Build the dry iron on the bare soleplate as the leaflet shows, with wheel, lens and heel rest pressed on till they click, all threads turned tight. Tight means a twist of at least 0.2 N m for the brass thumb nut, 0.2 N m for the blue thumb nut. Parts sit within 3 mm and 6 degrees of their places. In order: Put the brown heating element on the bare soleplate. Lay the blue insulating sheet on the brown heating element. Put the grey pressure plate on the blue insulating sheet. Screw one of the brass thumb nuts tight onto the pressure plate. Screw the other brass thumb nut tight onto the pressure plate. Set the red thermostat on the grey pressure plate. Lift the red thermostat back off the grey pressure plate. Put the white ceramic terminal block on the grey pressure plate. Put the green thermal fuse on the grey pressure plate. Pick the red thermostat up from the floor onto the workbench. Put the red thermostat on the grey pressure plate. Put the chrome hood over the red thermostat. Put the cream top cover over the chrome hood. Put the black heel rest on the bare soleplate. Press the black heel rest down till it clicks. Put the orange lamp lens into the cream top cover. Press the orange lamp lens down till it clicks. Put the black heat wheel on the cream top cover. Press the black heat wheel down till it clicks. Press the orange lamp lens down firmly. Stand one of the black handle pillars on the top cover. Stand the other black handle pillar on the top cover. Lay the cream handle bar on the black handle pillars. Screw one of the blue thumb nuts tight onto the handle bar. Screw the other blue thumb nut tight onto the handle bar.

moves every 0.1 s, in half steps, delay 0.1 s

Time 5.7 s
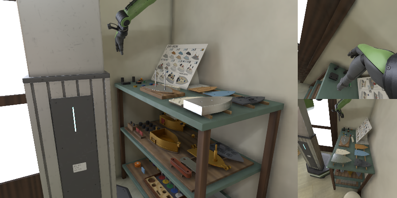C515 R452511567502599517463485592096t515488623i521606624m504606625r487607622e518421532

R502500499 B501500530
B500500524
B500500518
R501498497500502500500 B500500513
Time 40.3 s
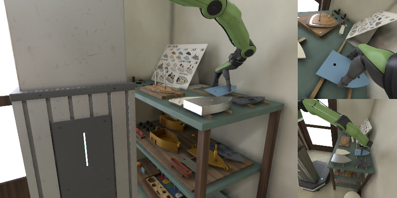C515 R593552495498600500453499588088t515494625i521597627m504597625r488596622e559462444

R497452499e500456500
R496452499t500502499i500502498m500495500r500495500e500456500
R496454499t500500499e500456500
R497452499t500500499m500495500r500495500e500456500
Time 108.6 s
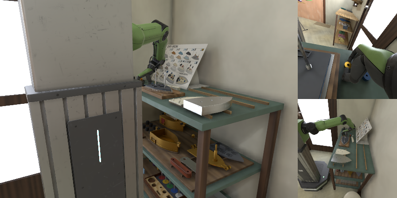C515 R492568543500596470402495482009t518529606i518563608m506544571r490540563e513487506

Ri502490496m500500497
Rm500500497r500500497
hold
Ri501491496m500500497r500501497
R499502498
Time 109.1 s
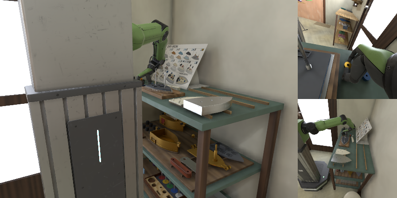C515 R492568543500596470402495482009t518529606i518563608m506544568r490540560e513487506

R499500498
R499498498m500501497r500501498
hold
R499498498t499504498i501493497r500501499
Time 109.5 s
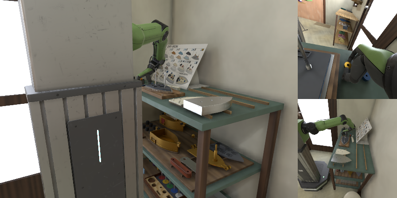C515 R492568543500595470402495482009t518529607i518563608m506544564r490542557e513486506

Rt499502499i501495498r500501500
Rm500500501
R499498498500500500500t500502498r500500501
Rm500500502
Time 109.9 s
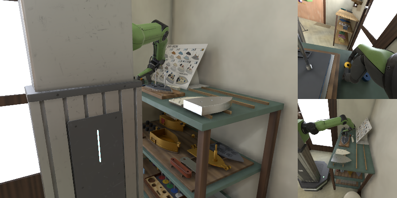C515 R492568543500595470402494482010t518529607i518563608m506545563r490543556e513486506

hold
R500492500e500492500
R500482500e500482500
R499474498e500472500
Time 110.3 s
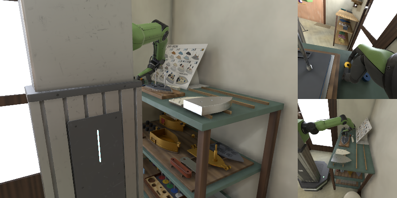C515 R492567543500595470402494482010t518529607i518563608m506545565r490542557e513485505

R499466498e500466500
R500458500e500460500
R500450500e500456500
R499444498e500454500
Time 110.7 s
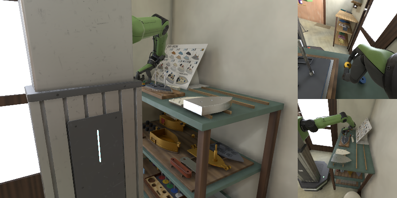C515 R492559543500595470402494482010t518529607i518563608m506545565r490542557e513476506

R499444498e500454500
R499452498e500454500
R499454498e500456500
R499454498e500456500
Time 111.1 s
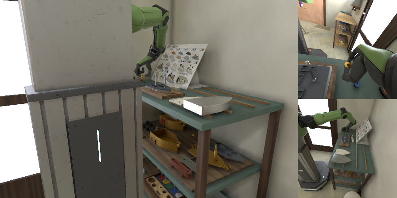C515 R492548543500595469402494482010t518529607i518563608m506545565r490542557e513466505

R499454498e500456500
R499450498e500454500
R499450498e500456500
R499452498e500456500
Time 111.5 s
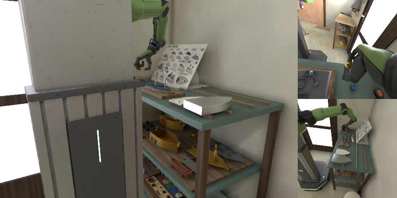C515 R492537543500595469402494482010t518529607i518563608m506545565r490542557e513456505

R499454498e500456500
R501454497e500456500
R501454497e500456500
R499454498e500456500
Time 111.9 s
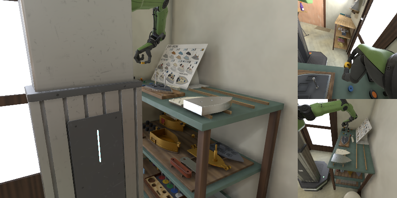C515 R492527543500595469402494481010t518529607i518563608m506545565r490542557e513446505

R499454498e500456500
R499452498e500454500
R499454498e500456500
R499454498e500456500
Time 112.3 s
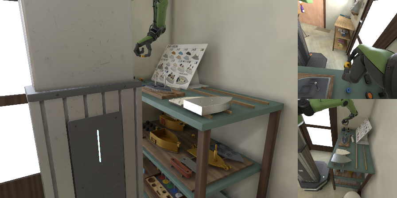C515 R492518543500595469402494482010t518529607i518563608m506545565r490542557e513436505

R499452498e500456500
R499452498e500456500
R499452498e500456500
R499454498e500456500
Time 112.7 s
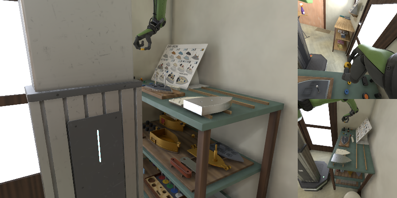C515 R492508543500595469402494482010t518529607i518563608m506545565r490542557e513426505

R499458498e500456500
R499464498e500458500
R499474498e500468500
R499482498e500482500
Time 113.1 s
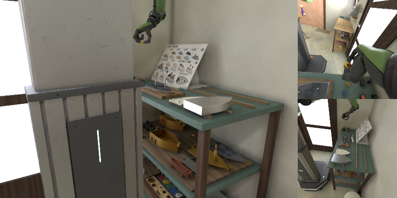C515 R492499543500595470402494482010t518529607i518563608m506545565r490542557e513417506

hold
hold
hold
hold
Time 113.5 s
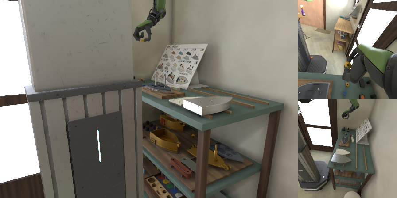C515 R492498543500595470402494482010t518529607i518563608m506545565r490542557e513416506

R497508503502510499500
R494522506505520496500
R490536509507532496500
R487544512509540495500
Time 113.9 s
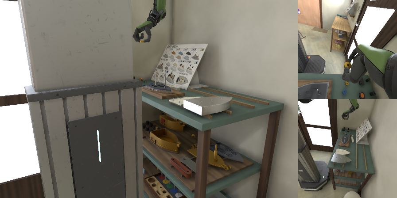C515 R491501544499596472400496491010t518529607i518563608m506545565r490542557e516417504

R486550515509544495500i500494497r500500501
R484552516509546495500t499503498m500500499r499500500
R484552516511548496500t499504498i501493497r500500499
R486550515511548496500t500505497i502492496m500500498
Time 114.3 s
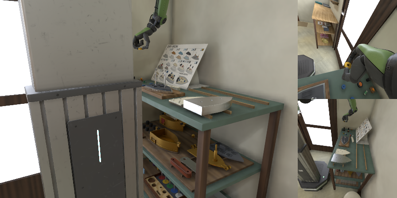C515 R488511547495597478402499520010t518529607i518563608m506545565r490542558e521419501

R487548512511548496500t500506497i502491496r500501499
R488544510510548497500
R492540507510548497500i501490495
R493536504511548496500
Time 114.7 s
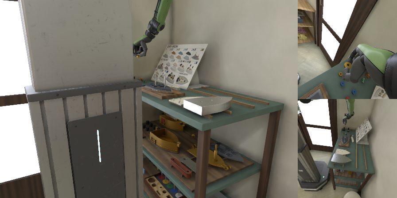C515 R485522550491599488418499557009t518529607i518563608m506545563r490543556e528424496

R494532502511548496500
R497526497511548496500
R499522492510548497500i502491496
R503516489510550497500t500505497i502492496
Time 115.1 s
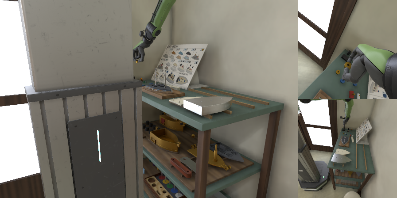C515 R484529550491600499443495582010t518529607i518563608m506545563r490543556e532428492

R506510486511550496500t500506497i502491496
R510504480512548498500
R514500477510548499500i501490495
R517494474511548501500
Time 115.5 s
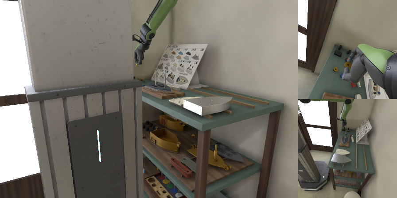C515 R485531547493599509471490595009t518529607i518563608m506545563r490543556e535432489

R518490471511548501500
R521486466511548501500
R524484463511546503500
R525480461514546504500e516526476
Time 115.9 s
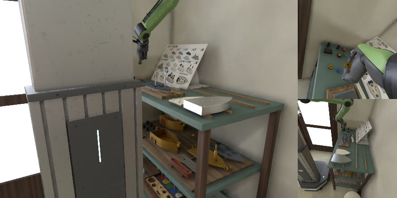C515 R490529540498598519511481598010t518529607i518563608m506545563r490543556e539436485

R529476457514548504500e510516484
R532476456514546506500e510516484
R532476454514546506500e514522477
R533474452515546508500
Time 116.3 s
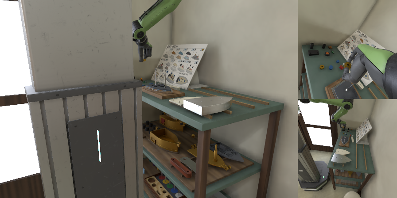C515 R496524532501596529544473586010t518529607i518563608m506545563r490543556e541440481

R534472449517546507500
R534472449517544507500
R533472452517542507500
R530474457515540508500
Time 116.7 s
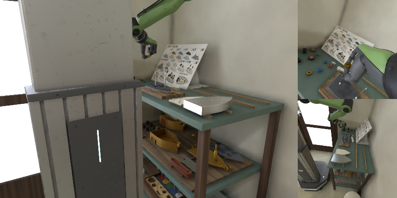C515 R503518522507591540571467562010t518529607i518563608m506545563r490543556e544445475

R525478465513532507500
R519484473509524503500
R510490484506514500500t499504497i501493497
R503498495t499502498i501495498
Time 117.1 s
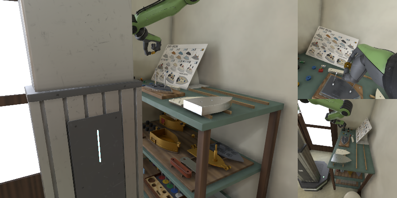C515 R508514515513588545584466542010t518529607i518563608m506545563r490543556e545450471

Rm500500501r500499501
hold
Rm500500502 B500500501
B500500510
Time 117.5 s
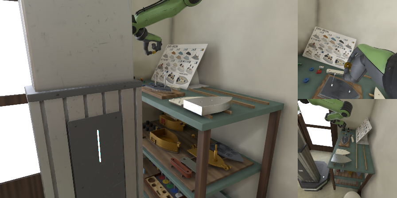C515 R508514515514588546584465541010t517529607i518563608m506545564r490542557e545450471

B500500526
B500500543
R496500501 B500500556
R496498501 B500500564
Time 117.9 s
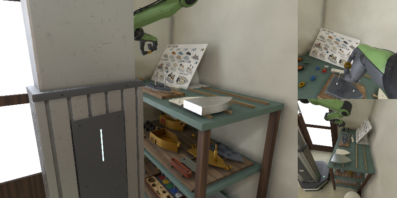C515 R500514518510588547581465547010t517529607i518563608m506545565r490542557e540450478

B500500567
B500500563
B500500553
B500500539
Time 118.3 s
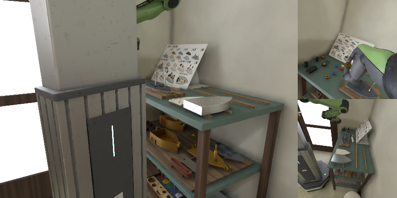C515 R472513527500588548569465563010t517529607i518563608m506545565r490542557e518450497

B500500521
B503500506
R504500499 B511500499
B524500498
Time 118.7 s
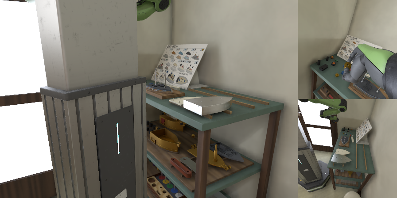C515 R464513529498588548566465567010t517529607i518563608m506545565r490542557e513450500

R495502504 B536500499
B547500500
B555500501
B561500501
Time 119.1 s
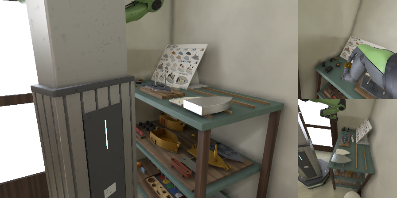C515 R451513539498588548566465567010t517529607i518563608m506545565r490542557e498450512

B564500500
B565500500
B564500500
B559500500
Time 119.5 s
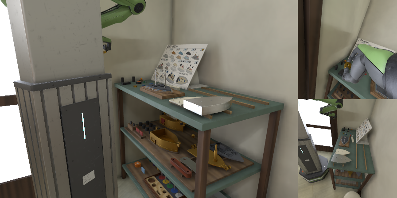C515 R429514555498588548566465567010t517529607i518563608m506545565r490542557e476450528

B552500500
B542500501
B532500501
B520500500
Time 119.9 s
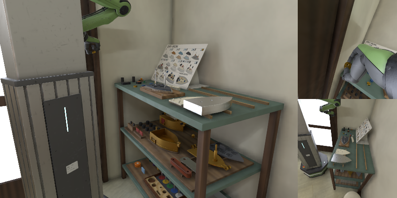C515 R411514568498588548566465567010t517529607i518563608m506545565r490542557e460450539

hold
B500500494
B499500484
B500500472
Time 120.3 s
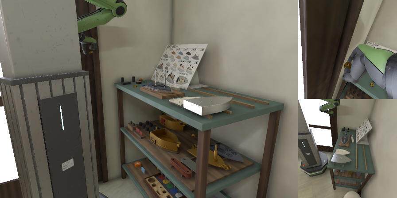C515 R410514569498588548566465566010t517529607i518563608m506545565r490542557e461450539

R500500500 B500500461
B500500452
B500500444
B500500437
